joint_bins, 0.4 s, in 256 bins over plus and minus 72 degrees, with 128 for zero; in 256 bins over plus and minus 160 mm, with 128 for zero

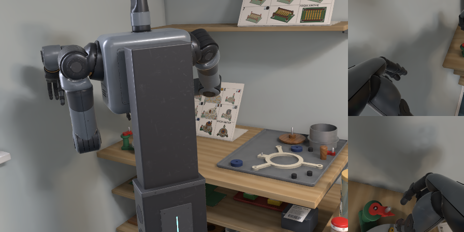R joints 38 33 -53 89 22 -61 52, 644 -80 954, 0 2 -100, 99 15 0, 15, tips 16 25 123, 25 68 125, 6 44 75, -13 40 67. L joints 8 -2 1 144 -3 -114 -1, 434 260 1147, 0 0 -100, -100 0 0, 96, tips 17 13 122, 29 -106 123, 6 -107 125, -18 -107 121. Torso joints 797. Base. Camera -1263 365 1530, 91 -31 -29, -35 -94 -7

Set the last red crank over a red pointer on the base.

116 145 141 148 128 115 136 41 128 128 128 128 128 128 128 128 128 128 128 128 128 128 128 128 128 128 128 255 128 128 128 128 128 128 128 128 128 128 128 128 128 128 128 128
